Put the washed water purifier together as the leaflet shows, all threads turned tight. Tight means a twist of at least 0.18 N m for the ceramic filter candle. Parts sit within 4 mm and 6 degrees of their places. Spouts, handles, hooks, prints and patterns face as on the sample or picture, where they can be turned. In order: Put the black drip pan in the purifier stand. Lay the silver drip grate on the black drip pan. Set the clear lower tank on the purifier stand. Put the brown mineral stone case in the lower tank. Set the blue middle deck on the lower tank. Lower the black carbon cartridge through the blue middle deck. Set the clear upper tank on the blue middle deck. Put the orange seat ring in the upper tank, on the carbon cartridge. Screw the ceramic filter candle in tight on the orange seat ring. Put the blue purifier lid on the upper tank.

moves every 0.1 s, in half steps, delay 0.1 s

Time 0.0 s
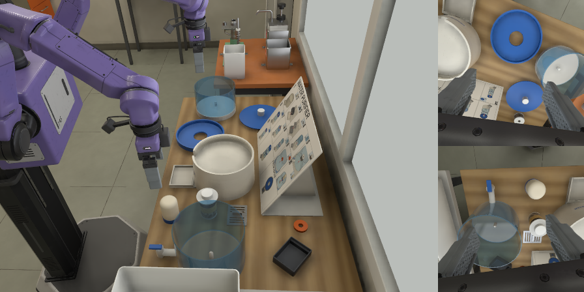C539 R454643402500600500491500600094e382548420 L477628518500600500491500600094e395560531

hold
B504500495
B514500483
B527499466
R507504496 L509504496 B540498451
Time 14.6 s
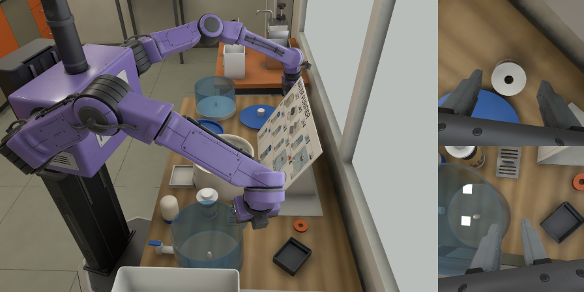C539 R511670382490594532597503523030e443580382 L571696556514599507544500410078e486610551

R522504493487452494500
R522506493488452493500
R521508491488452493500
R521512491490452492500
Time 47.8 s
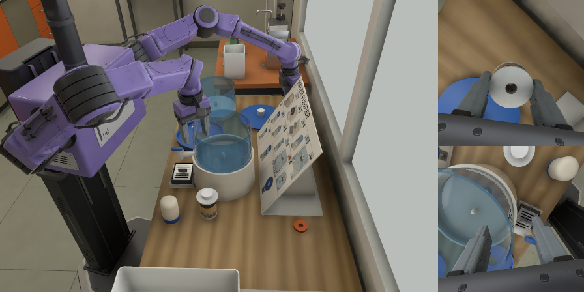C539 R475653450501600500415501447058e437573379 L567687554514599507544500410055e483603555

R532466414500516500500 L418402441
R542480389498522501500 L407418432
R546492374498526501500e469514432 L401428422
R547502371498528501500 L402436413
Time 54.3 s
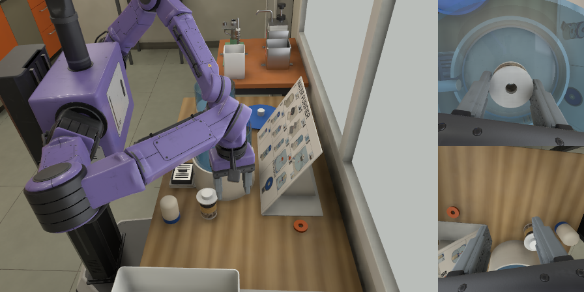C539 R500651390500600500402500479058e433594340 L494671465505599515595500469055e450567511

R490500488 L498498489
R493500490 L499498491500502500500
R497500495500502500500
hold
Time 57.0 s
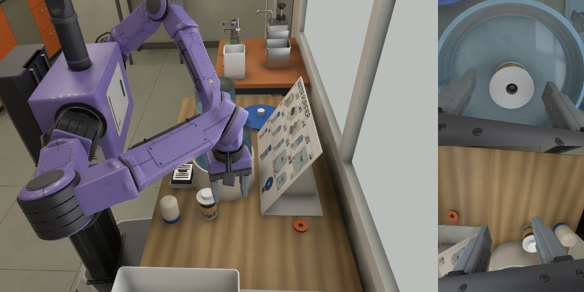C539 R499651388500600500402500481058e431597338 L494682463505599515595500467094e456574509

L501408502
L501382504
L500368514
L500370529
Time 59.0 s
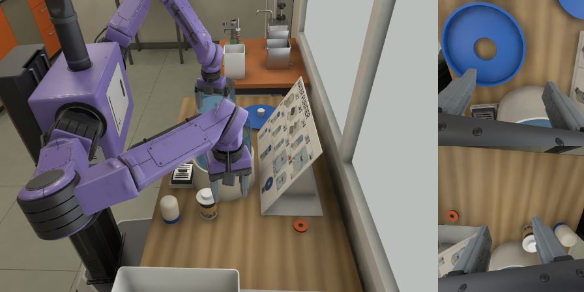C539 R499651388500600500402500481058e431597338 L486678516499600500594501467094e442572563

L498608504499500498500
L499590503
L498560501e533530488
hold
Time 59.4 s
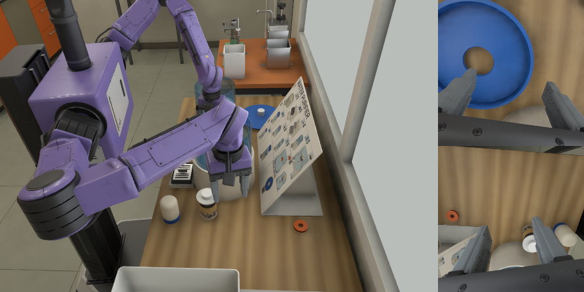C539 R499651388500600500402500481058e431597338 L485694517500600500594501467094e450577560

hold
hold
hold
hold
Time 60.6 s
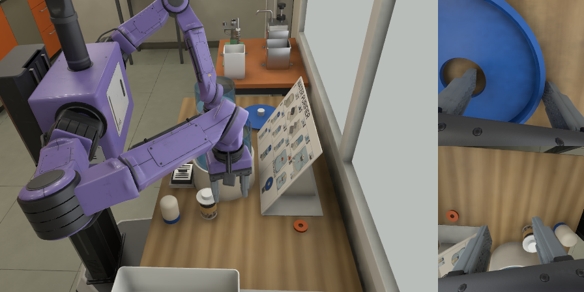C539 R499651388500600500402500481058e431597338 L485710517500600500594500467094e458585555

hold
L500500500500500500460
L500500500500500500460
L500500500500500500460
L500500500500500500490
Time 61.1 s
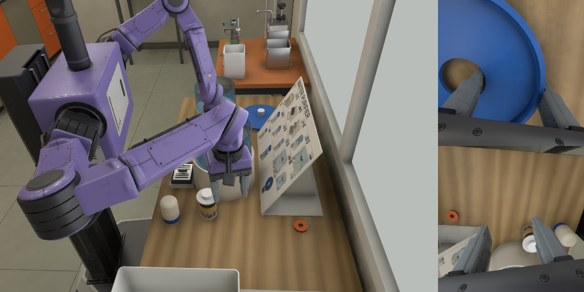C539 R499651388500600500402500481058e431597338 L485710517500600500594500467074e459585555

L500494500500500500490
L500472500500500500490
L500444500e469470523
L499414498e454456532
L499394498e442450536
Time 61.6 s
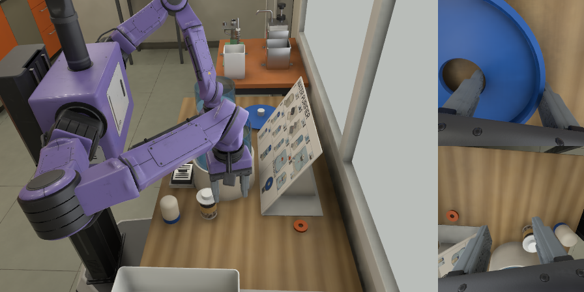C539 R499651388500600500402500481058e431597338 L486705517500600500594500467074e455581558

L501378497e434444534
L501368494e430446532
L503362491e428448526
L504358488e429452520
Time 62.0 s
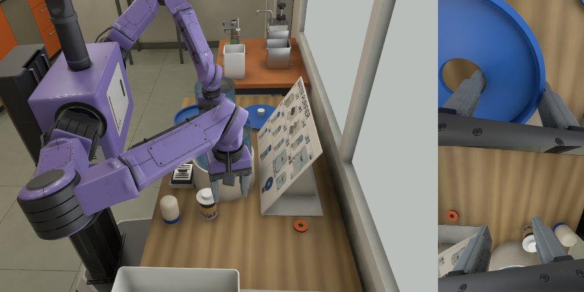C539 R499651388500600500402500481058e431597338 L486688517501600500595499467074e446574562

L506356484e436456511
L509356477e443460501
L515362468e458464487
L520372458e474466474
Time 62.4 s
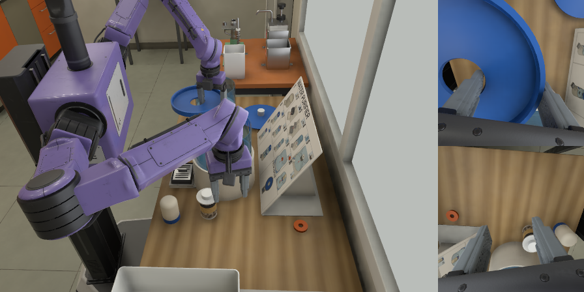C539 R499651388500600500402500481058e431597338 L487661514501600500595499467074e433565564

L528396444e497472459
L532422429
L537450406
L541468387
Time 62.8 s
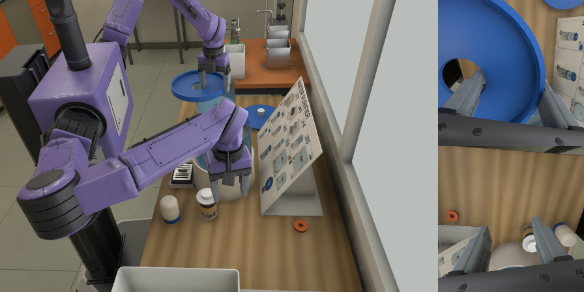C539 R498651388500600500402500481058e431597338 L491646506500600500595500467074e433561559

L540480371
L539486362
L540494361
L544502363
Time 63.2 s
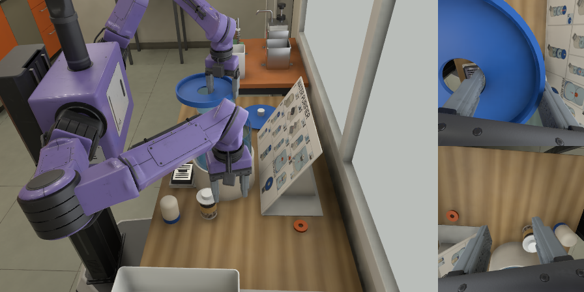C539 R499651388500600500402500481058e431596338 L497641486500600501595500467074e441560542

L550510372
L550518386
L540524416
L525528447
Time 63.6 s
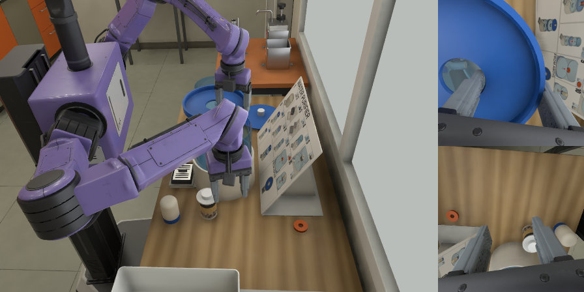C539 R499651388500600500402500481058e431597338 L506643463499600501594501467074e452567520

L513520477
hold
hold
hold
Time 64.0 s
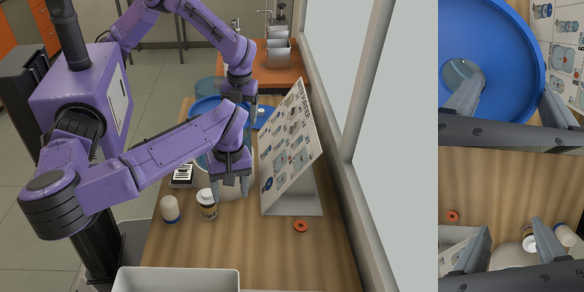C539 R499651388500600500402500481058e431597338 L509646458500600500594500467074e453569518

L500500500
hold
L500506500
L498518501
L498532501e511512502
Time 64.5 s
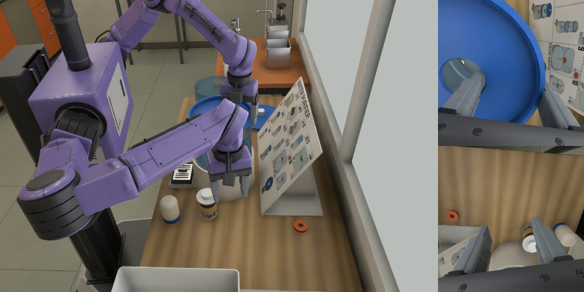C539 R499651388500600500402500481058e431597338 L509646458500600500594500467074e453569517

L498538501
L500536500
L500532500
L500522500
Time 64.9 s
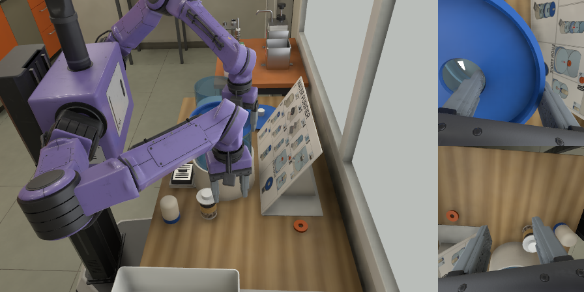C539 R499651388500600500402500481058e431597338 L509652458500600500595500467074e455571518

L498514501
hold
hold
hold
L500502500500500500520
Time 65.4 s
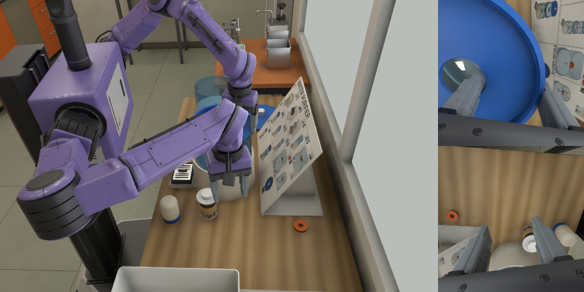C539 R499651388500600500402500481058e431597338 L509655458500600500595500467074e456572517

hold
hold
hold
R499502503 L500494500
R491510515500506500500 L498474501
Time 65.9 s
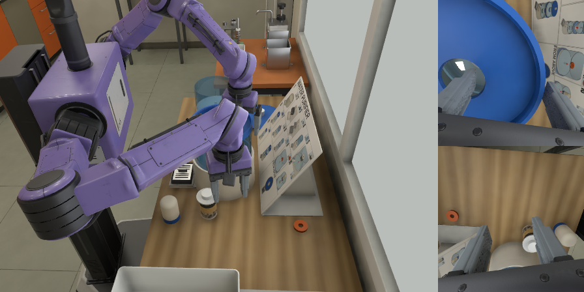C539 R499651388500600500402500481058e431597338 L509655458500600500595500467094e456572517

R483524535500514500500 L499450503
R472538559500524500500 L500438512
R463550579500532500500 L500440526
R455554592500536500500 L503452560
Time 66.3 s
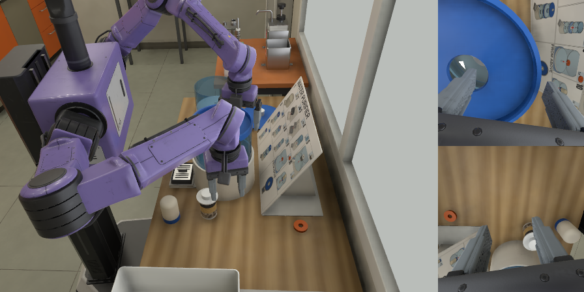C539 R496654392500600500401500488058e432596339 L509649458500600500595500467094e454570518

R452552598500540500500 L505464595
R453554600502540499500e548464540 L509478626
R453556600502540499500e555464548 L509488640
R457566591502538499500e560472551 L512504645
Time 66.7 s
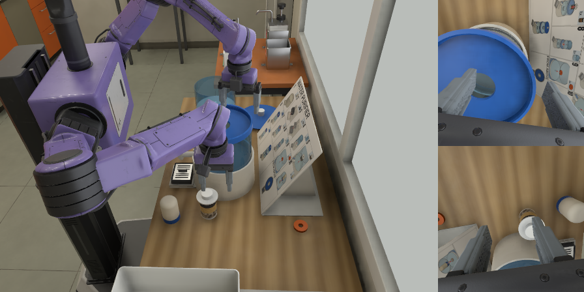C539 R489663407500600499400500510058e438589344 L509642471500600500595500467094e451566528

R462572577503536501500e562478555 L513516644
R473570554503528501500e553492544 L512528643
R483560535e541502530 L509536640
R491538515 L501540640e477522592
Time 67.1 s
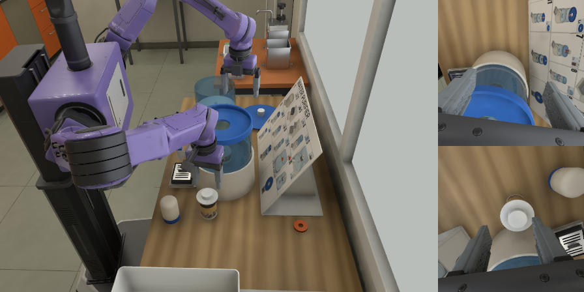C539 R483674421500600500405500530058e448585353 L511644495500600499595500467094e447565544

L494540640e472526592
R498506501500502500500 L491540640
L490540641
L489544639
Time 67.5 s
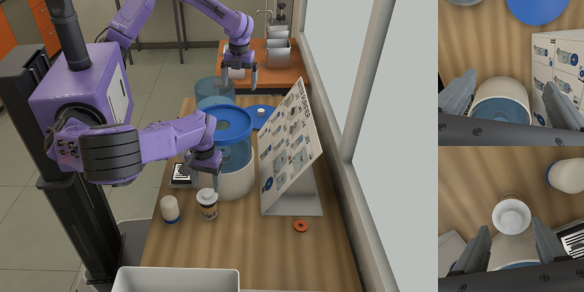C539 R481679423500600500405500533058e451586354 L511650519500600499594500467094e443569560

L489546639
L490548638e463542572
L489550636e466546568
L490556631e470550560
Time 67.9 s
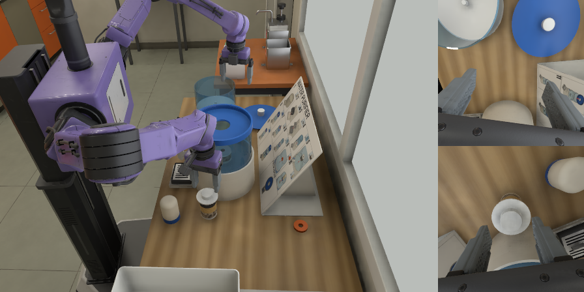C539 R481679423500600500406500533058e451586355 L509658542500600499594500467094e436575573

L491562621e475548550
L493562591e487542535
L496556555e497532521
L498538526
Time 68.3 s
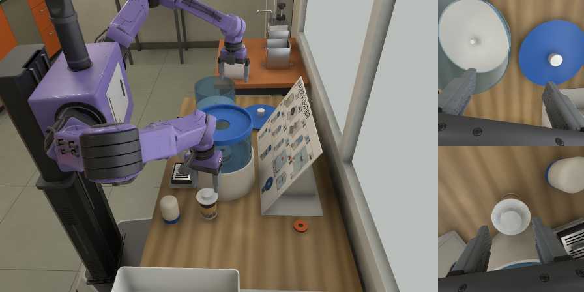C539 R481679423500600500406500533058e451586355 L508667562500600499594500467094e432583582

L499520510
hold
hold
hold
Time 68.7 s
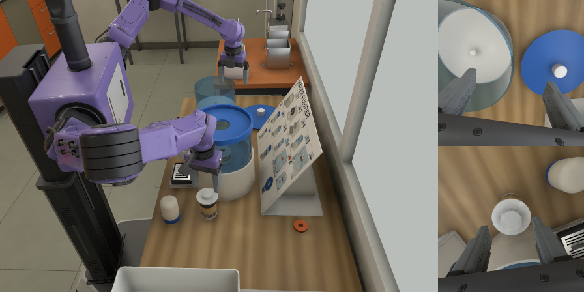C539 R481679423500600500406500533058e451586355 L508672565500600500594500467094e432585583

R500518500
R500536500
R500550500
R500550500
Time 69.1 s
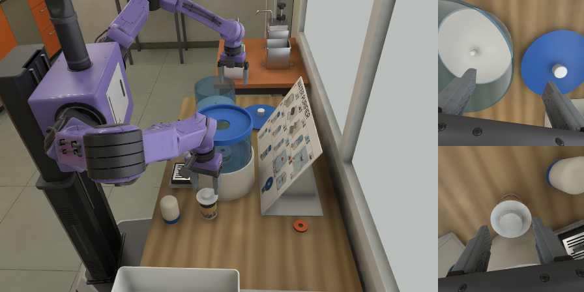C539 R481683423500600500406500533058e452586355 L507672565500600500595500467094e432585583

R500534500
hold
R500504500
hold
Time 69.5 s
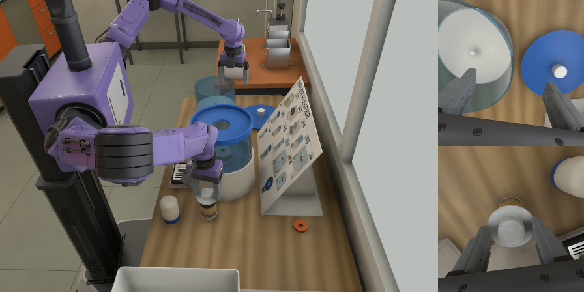C539 R481688423500600500406500533058e455588357 L507672565500600500595500467094e432585583

hold
R500500500500500500460
R500500500500500500460
R500500500500500500460
R500500500500500500490
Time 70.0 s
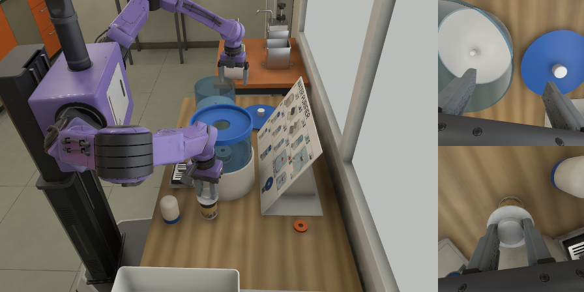C539 R482688423500600500406500533035e455588357 L508672565500600500595500467094e432585583

R500486500500500500490
R500460500500500500490e481490486
R500428500
R500404500
R498386501500498500500
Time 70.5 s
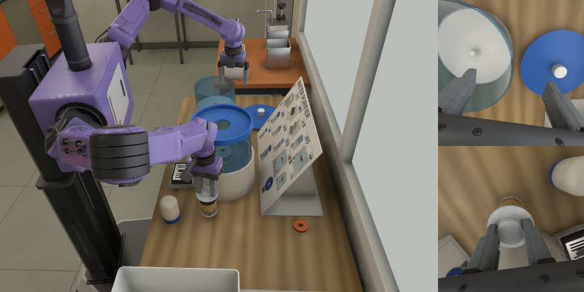C539 R482681423500600500406500533035e451586355 L508673565500600500595500467094e432585583

R499374503500494500500e450464485
R501366504500490500500e451466487
R501360504500488500500e454466492
R503356505500486500500e457462500
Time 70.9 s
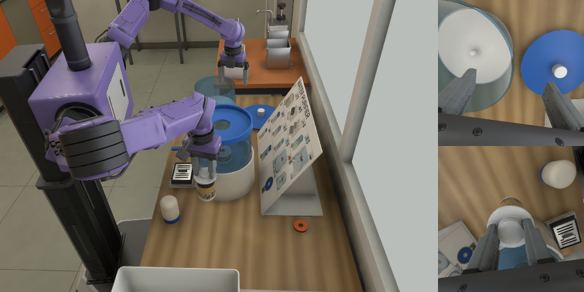C539 R481664423500600500405500531035e444581353 L508673565500600500595500467094e432585583

R503356508500484500500e461460506
R505356511500482500500e467458515
R507356517500482500500e480464520
R509368525500482500500e498470526
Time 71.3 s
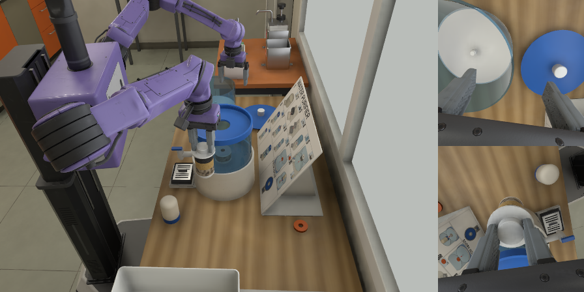C539 R482640424500600500403500523035e438575353 L508672565500600500595500467094e432585583

R514390536500484500500
R521420558500484500500
R529446584500486500500 L500500500
R534468609499488498500
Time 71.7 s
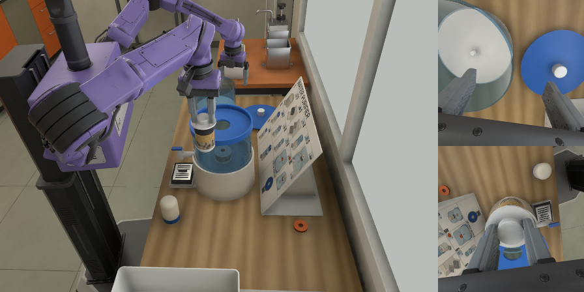C539 R484621429500600500401500513035e438569359 L507672565500600500595500467094e432585583

R536488627e559470607
R536508632
R536524624502498499500
R531534602e543496594
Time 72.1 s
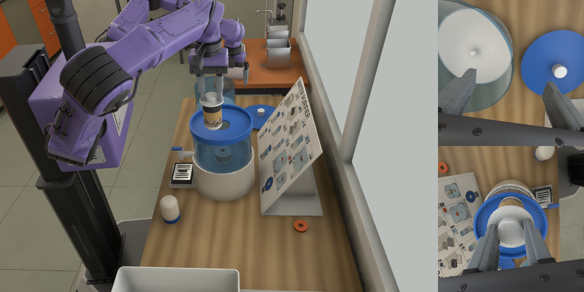C539 R489618449500600499400500508035e447563376 L508672565500600500595500467094e432585583

R522538569
R512534540
hold
hold
